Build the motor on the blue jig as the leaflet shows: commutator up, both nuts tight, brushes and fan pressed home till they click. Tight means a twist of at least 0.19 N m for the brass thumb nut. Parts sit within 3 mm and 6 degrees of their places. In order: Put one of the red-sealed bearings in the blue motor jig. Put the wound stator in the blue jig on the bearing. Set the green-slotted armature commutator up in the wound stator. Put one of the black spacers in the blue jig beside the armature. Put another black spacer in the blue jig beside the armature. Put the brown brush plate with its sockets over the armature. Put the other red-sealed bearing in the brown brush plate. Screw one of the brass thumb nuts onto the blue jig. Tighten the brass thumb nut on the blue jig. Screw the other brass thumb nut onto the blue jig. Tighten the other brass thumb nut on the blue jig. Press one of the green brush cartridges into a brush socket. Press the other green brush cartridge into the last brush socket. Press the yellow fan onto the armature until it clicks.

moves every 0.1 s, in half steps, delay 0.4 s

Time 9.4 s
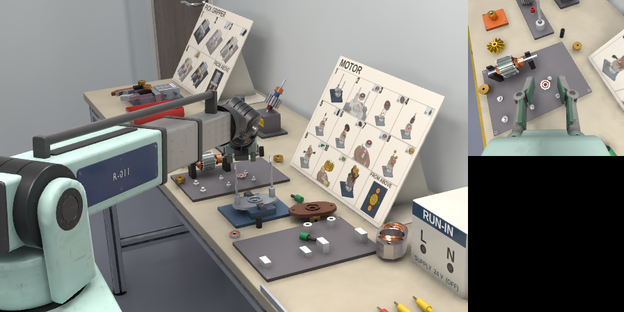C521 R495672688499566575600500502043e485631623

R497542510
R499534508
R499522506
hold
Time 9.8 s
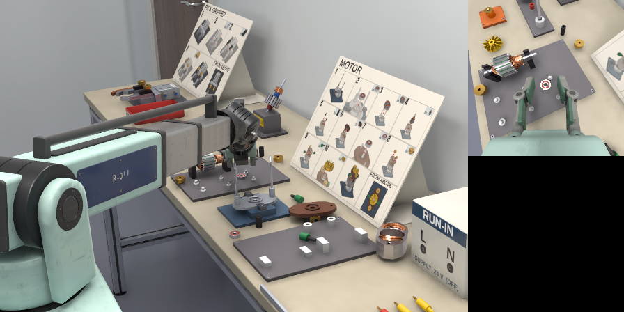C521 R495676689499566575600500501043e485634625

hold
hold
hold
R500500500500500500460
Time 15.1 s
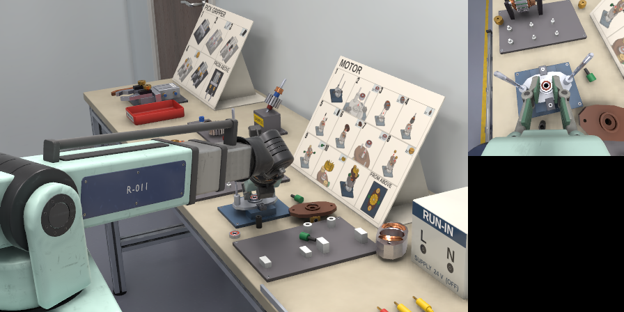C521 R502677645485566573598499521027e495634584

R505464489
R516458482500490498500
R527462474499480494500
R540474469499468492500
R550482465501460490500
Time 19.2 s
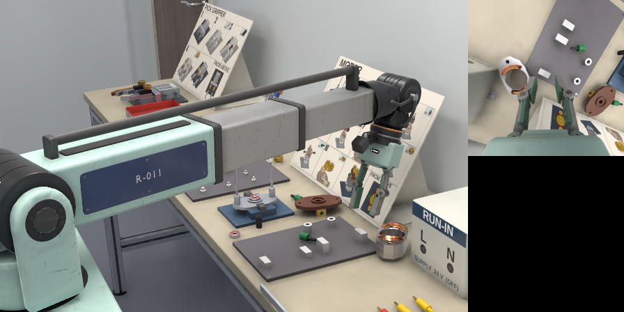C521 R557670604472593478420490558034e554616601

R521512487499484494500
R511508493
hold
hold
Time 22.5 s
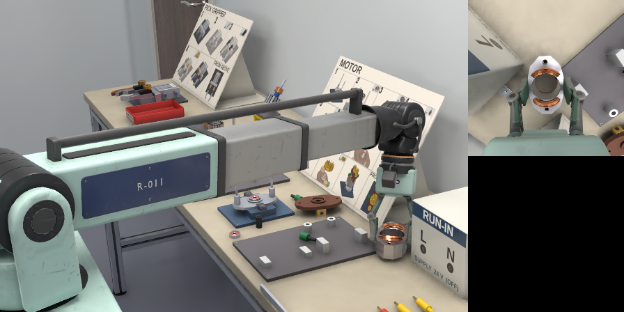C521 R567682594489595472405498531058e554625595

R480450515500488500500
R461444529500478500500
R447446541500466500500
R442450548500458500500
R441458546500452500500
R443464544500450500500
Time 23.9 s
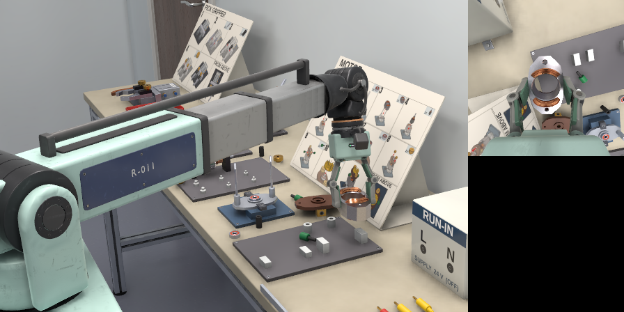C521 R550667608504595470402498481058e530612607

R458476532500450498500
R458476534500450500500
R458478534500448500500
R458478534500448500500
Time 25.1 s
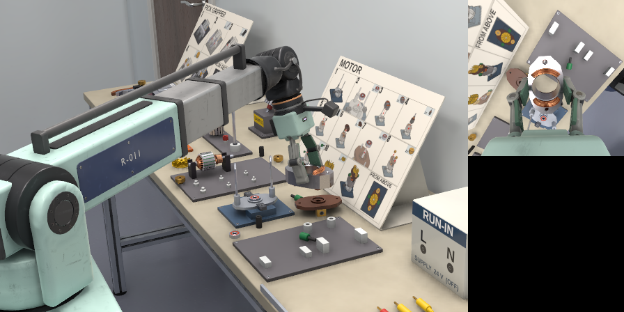C521 R530658624526595485450499413058e501604612

R452474538500450500500
R451472541502450500500
R445474541502450500500
R441474544502448500500
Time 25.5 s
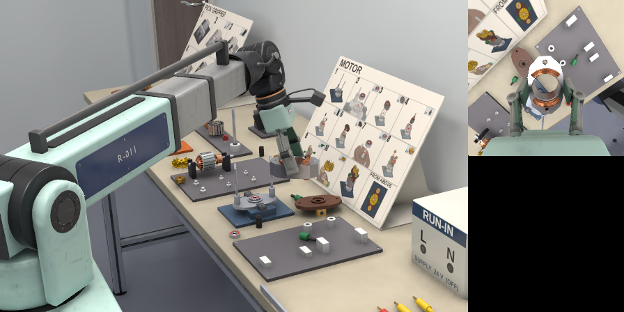C521 R523655630530595493477500403058e493602612

R437478546500450498500
R438482548500454498500
R447492541500462500500
R460502531502472500500
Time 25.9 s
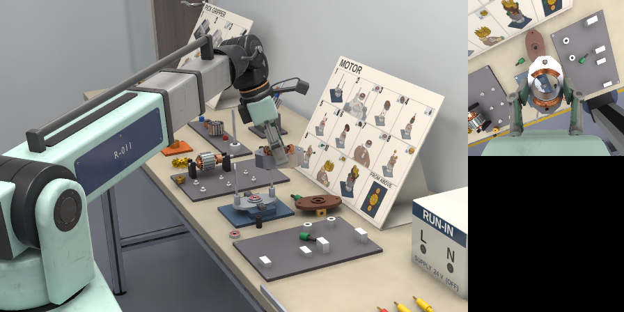C521 R515651636530595502505500400058e486599613

R474506517502482500500
R485504510
R492498503500496500500
R498496500
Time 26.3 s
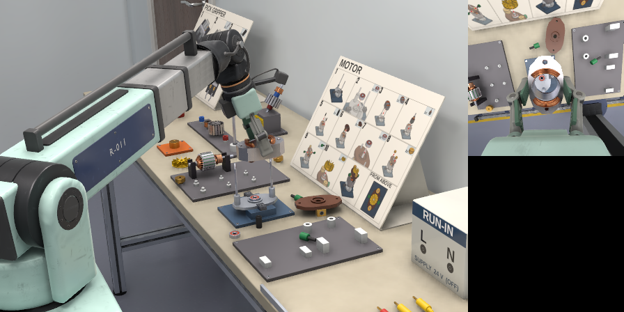C521 R506649644530595510531500405058e478597616

hold
hold
hold
R498502498
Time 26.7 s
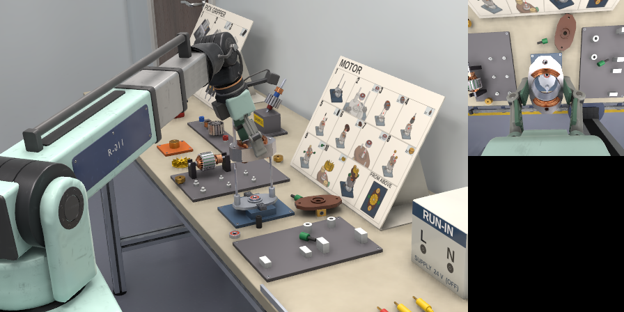C521 R502650646529595512538501407058e476598616

R498506498498500502500
R498510498
R498510498
R500512498
R500516498
R500528500
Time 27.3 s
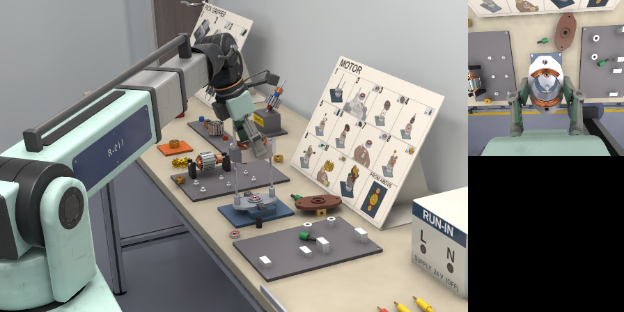C521 R502651646528595512538500407058e476598616

R500540500
R498550500
R498554498
R498556498
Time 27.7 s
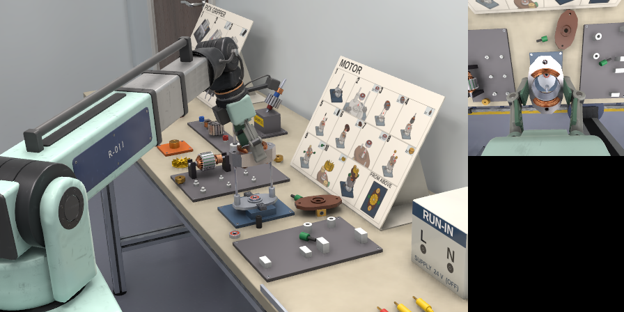C521 R502654646528595511538500408058e476601617

R500554498
R500546498
R500534500
hold
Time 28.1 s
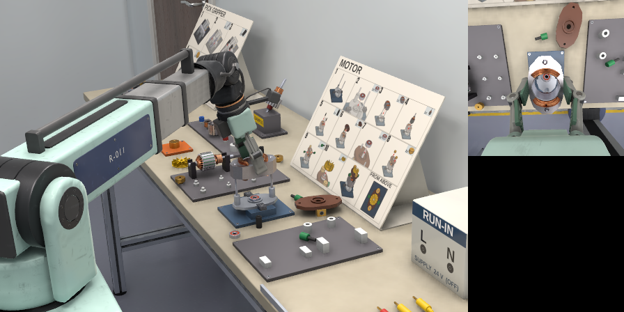C521 R502662646528595511538500407058e476607617

R498506500
hold
hold
hold
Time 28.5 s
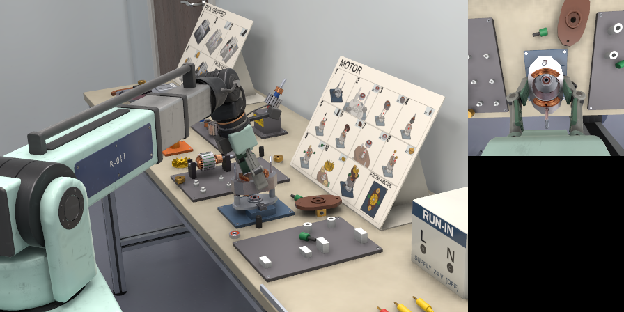C521 R502670646528595511538500408058e476615617

hold
R500500498500500500510
R500500498500500500509
hold
R500502500
R500492500
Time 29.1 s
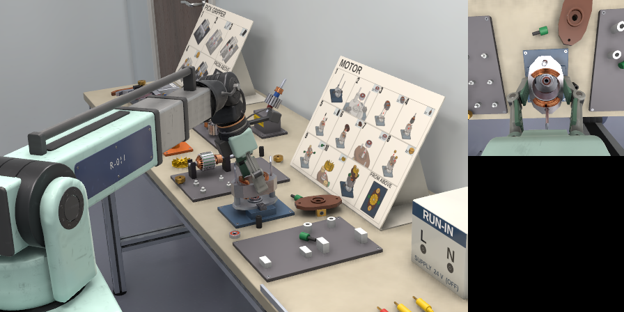C521 R502671646528595511538500408058e476616617

R498472500
R493458509
R487456524498500502500
R479466553497500506500
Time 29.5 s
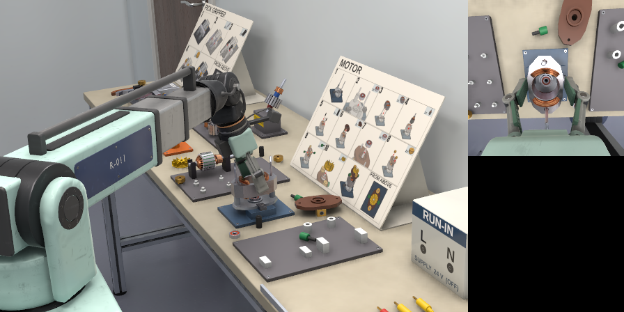C521 R502671646528595511538500408067e476616617

R470476584495500511500
R462486612494500513500
R456492627492500517500
R452498633492500519500
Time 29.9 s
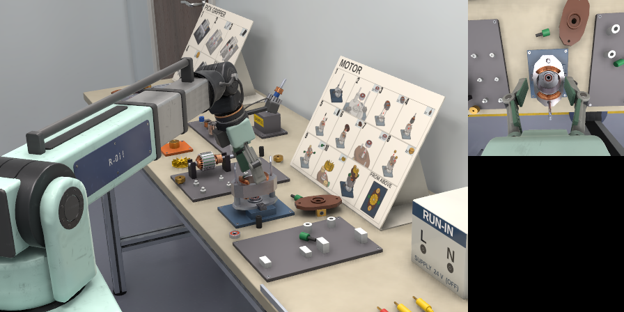C521 R501666648527596511538500408067e476611618

R451498635493500521500
R451500635493500523500
R451502635491500523500
R454506633493500521500
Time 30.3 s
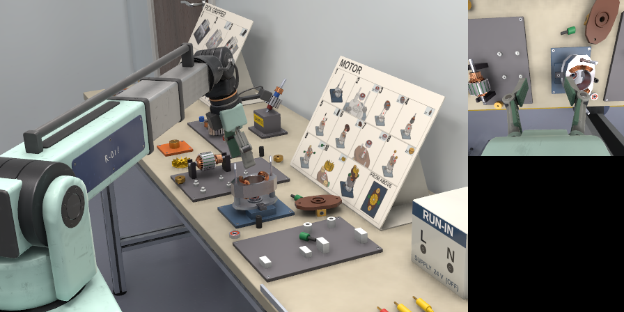C521 R495663665520598508538500407067e475608634

R456512627492500517500
R463520606496500513500
R472526578497500510500
R484526546
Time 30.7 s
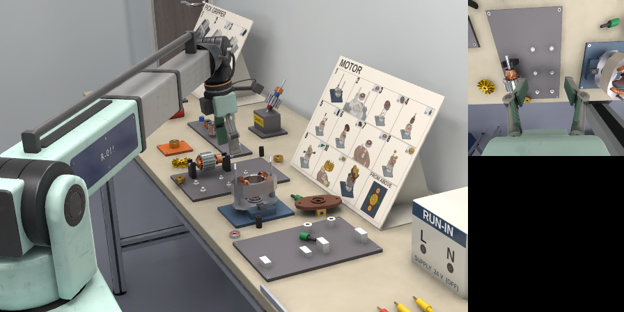C521 R487663687508600503538500407067e475607658

R491518523
hold
hold
hold
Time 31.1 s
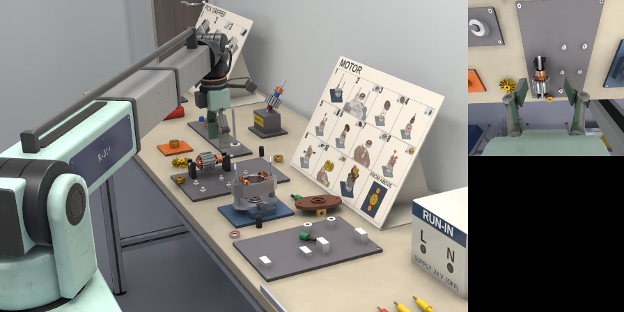C521 R482666703501600500538500407067e474609678

R500500502
hold
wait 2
R500518500500498500473
R498536500
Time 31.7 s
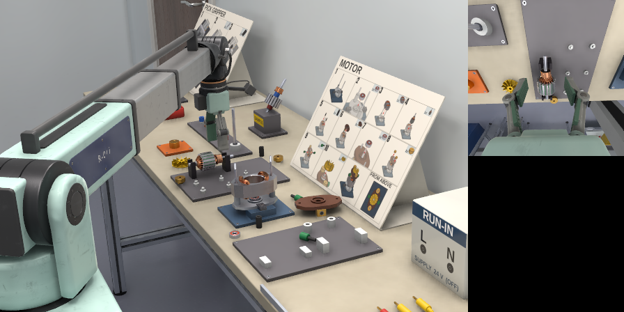C521 R481668705500600500538500407067e474611681

R498548500
R498550500
R500544500
R500534500
R500522500
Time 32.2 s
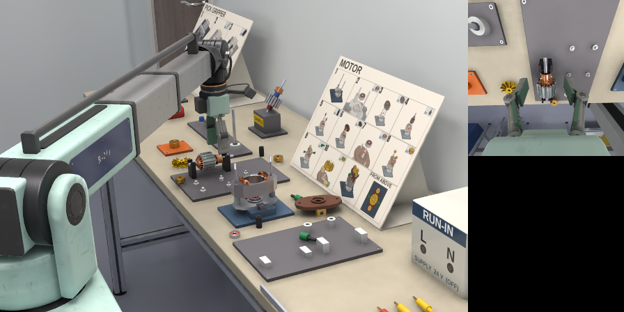C521 R481671705500600500539500408058e474613681

hold
hold
hold
hold
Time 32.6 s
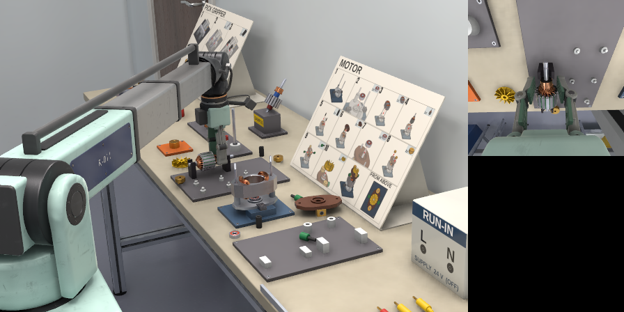C521 R481678705500600500539500408040e474619681

R500500500498500500460
hold
hold
hold
hold
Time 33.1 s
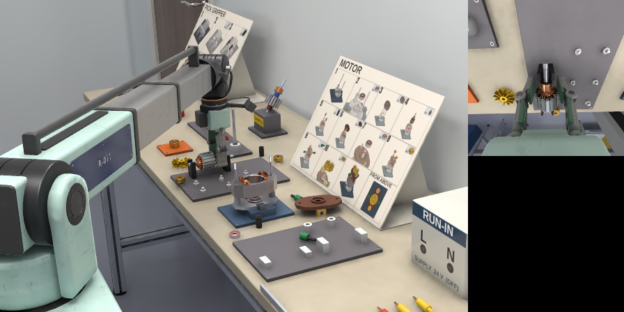C521 R481679705500600500539500408040e474620681

hold
R498498500
R498482498502500498500
R501464494503500496500
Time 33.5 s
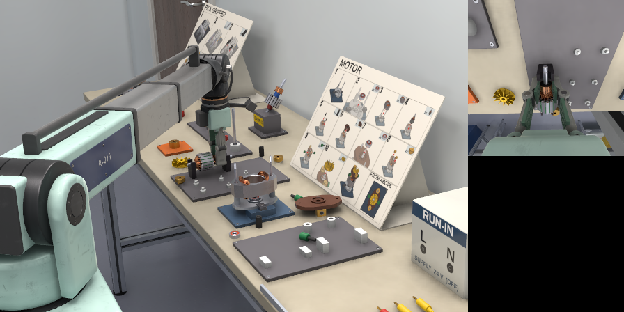C521 R481679705500600500539500408021e474620681

R507448477506498487500
R515442456511498478500
R520444439516496468500
R523450429521496461500
R525454428523496457500
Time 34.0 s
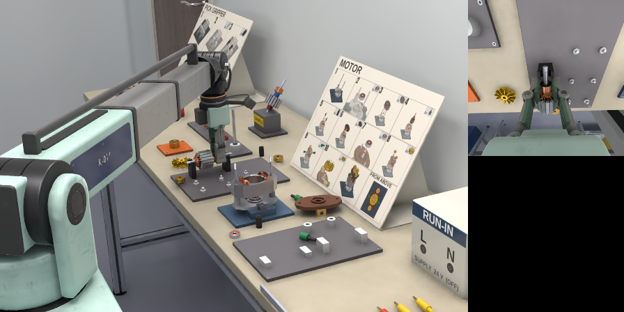C521 R481676705502600501539500408021e473619681

R523458430524496455500
R524462434524496455500
R522466439522496455500
R521466441522494455500
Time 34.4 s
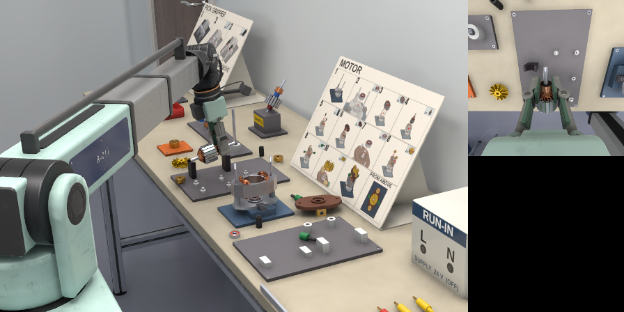C521 R484668695519598510541501409021e468612668

R519468441522494455500
R519468441524496455500
R519468443524496455500
R517468443524496455500
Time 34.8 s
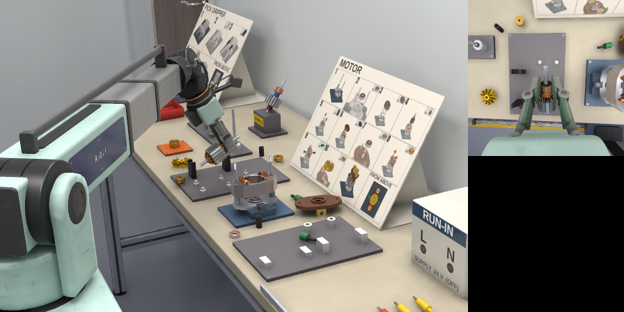C521 R488662685542588523543503410021e459611650

R517466443522494455500
R517468441522494455500
R519468441522496455500
R518466439524496455500
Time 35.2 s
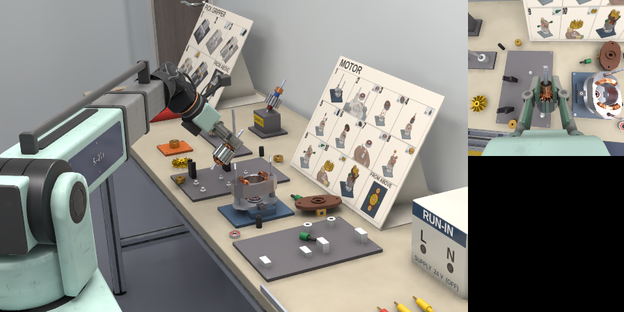C521 R491658676562571535546503411021e452615634

R518464437524496455500
R518462433524494455500
R519462431522494455500
R521466427523494457500
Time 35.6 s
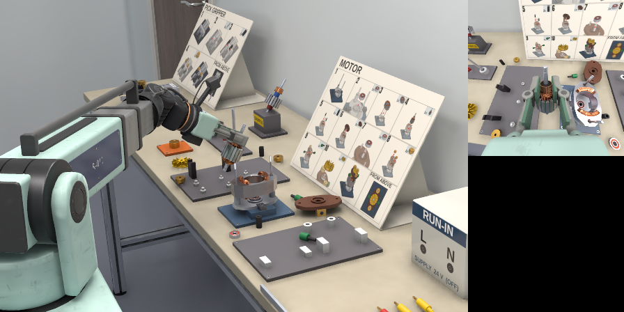C521 R494653667576548544549503413021e447621619

R521472425521496461500
R516488435516496468500
R512502452511498476500
R507508473508498485500
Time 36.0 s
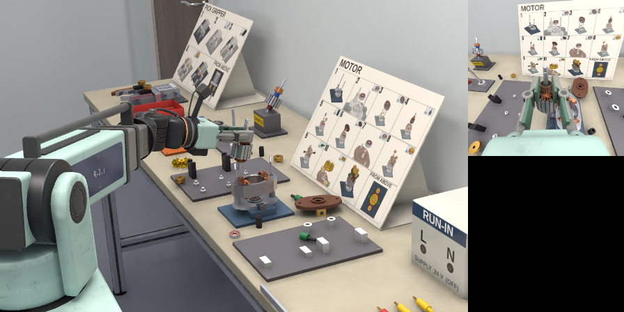C521 R498647656583522551552502415021e445629605

R502508488
R501504494501500496500
hold
hold
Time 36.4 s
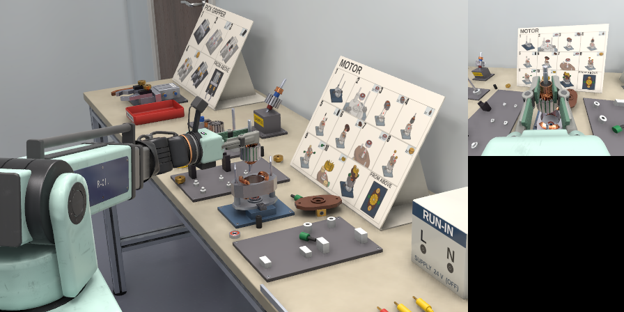C521 R500645646584503554554500416021e446636593

hold
R500498500
hold
hold
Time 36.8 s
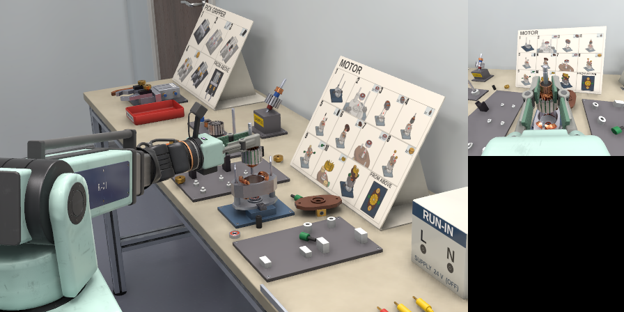C521 R501646645584500554554500416021e447639591

hold
R500504500
R500510500
R500514500
R502516500
R502516500
R502518500
R500518500
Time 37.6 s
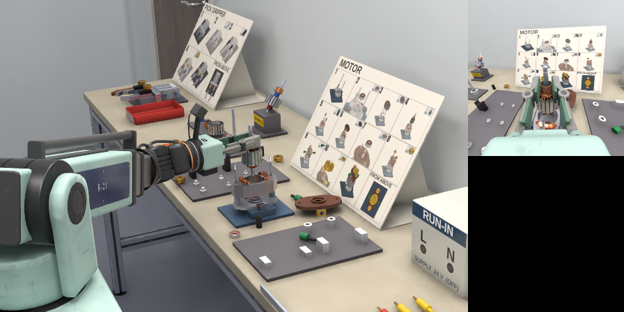C521 R501647645584500554554500416021e447640591

R500518500
R500518500
R500516500
R502516500
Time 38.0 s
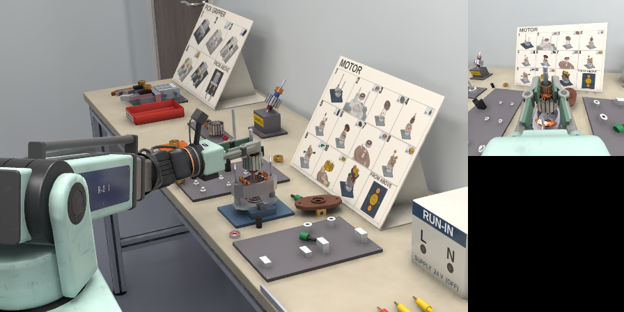C521 R501650645584500554554500416021e447642592

R502516500
R502516500
R500518500
R500520500
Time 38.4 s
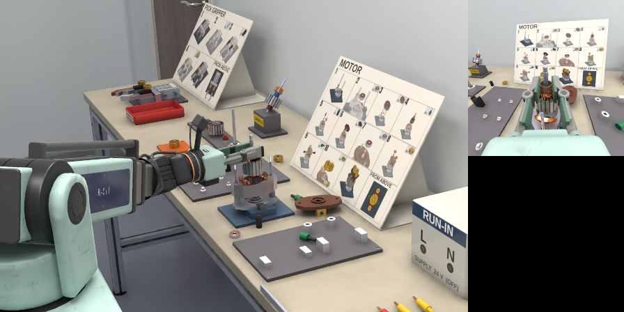C521 R501653645584500554554500416021e447644592

R500520500
R500520500
R500520500
R500520500
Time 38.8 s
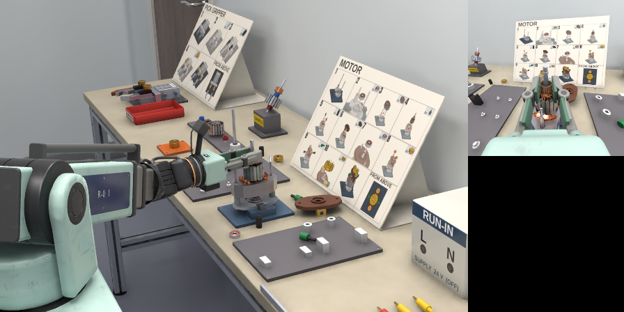C521 R501656645584500554554499416021e447647592

R500522500
R500524498
R500526498
R500518500
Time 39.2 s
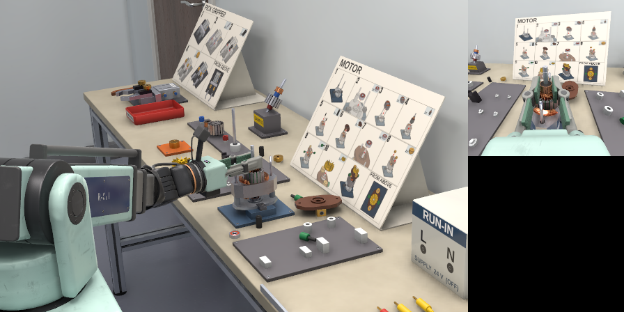C521 R501660645584500554554499416021e447650592

R500510500
hold
hold
hold
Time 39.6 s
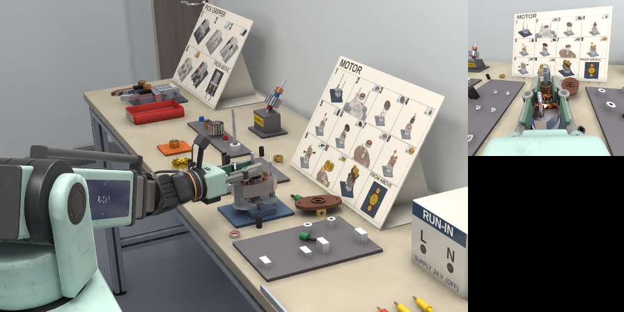C521 R501664645584500554554500416021e447653592

R500500500500500500510
hold
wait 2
R498498498
R491484495
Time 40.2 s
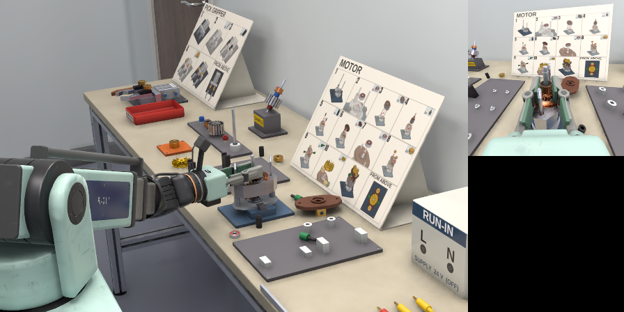C521 R501665645584500554554500416021e447654593

R487466492500500502500
R487442490497502506500
R491422489494504513500
R496410482489508522500
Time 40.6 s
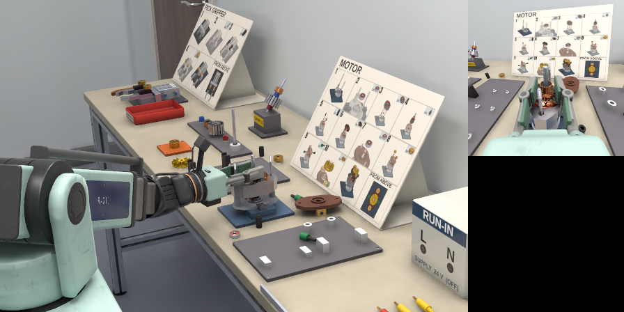C521 R501664645584500554554500416031e447654593

R499410474485510528500
R501424462486510532500
R502446449486508532500
R503476443486508530500
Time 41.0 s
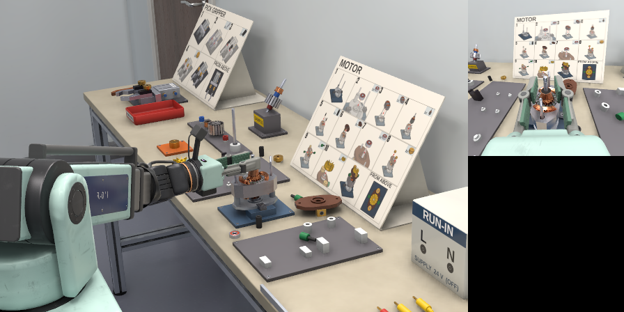C521 R499657644585504553553500415031e446646591

R503504441486508530500
R503536447484510532500
R502560453484510534500
R502582466482512537500
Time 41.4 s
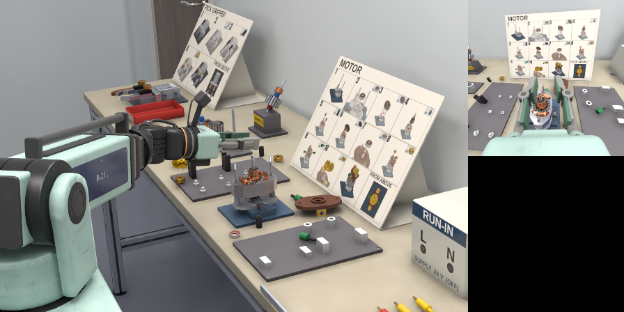C521 R500644639586521547548502412031e445627588

R501596474481512539500
R500606484481512539500
R499608490482512537500
R497594494485510528500
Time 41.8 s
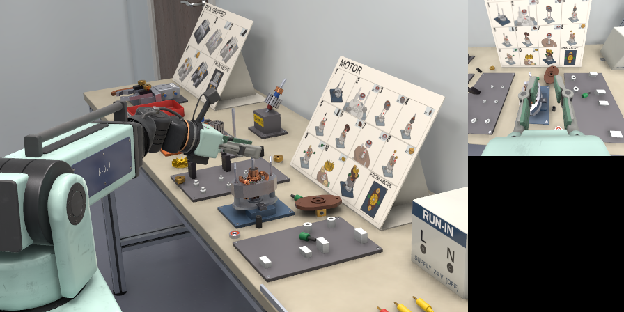C521 R500648630582540540543502410031e447622583

R498572498491506521500
R498544498494504513500
R500524500
R500510500
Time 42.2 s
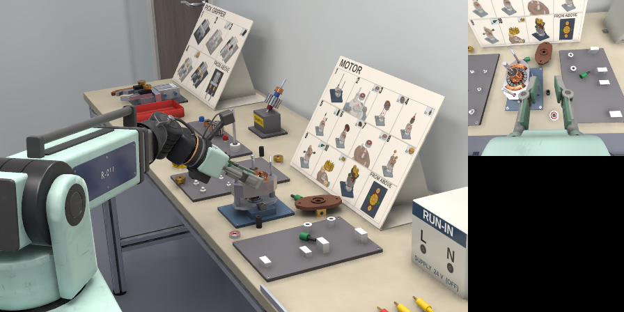C521 R500664626575559530537501407031e451626586

hold
hold
hold
hold
